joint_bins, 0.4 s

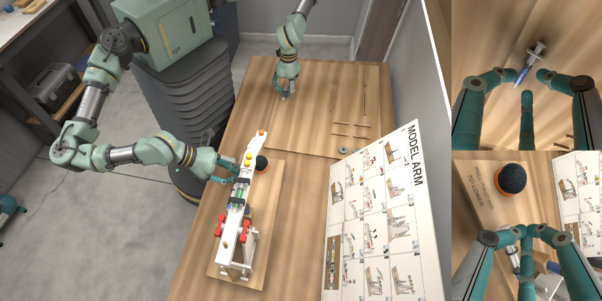R joints 55 60 -58 113 -121 54 -138, 555 -210 101, 53 55 -64, 85 -31 43, 0, tips 0 -8 146, 6 4 147, -7 3 147. L joints 101 46 -116 123 -118 84 141, 409 213 42, 0 0 -100, 1 100 0, 30, tips 0 23 146, 20 -11 147, -20 -11 146. Torso joints 360. Base. Camera 897 -456 799, -49 33 -81, 69 71 -13

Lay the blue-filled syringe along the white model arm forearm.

128 128 128 128 128 128 128 0 128 128 128 128 128 128 128 128 128 123 127 127 126 124 125 129 54 128 128 128 128 128 128 128 128 128 128 128 128 128
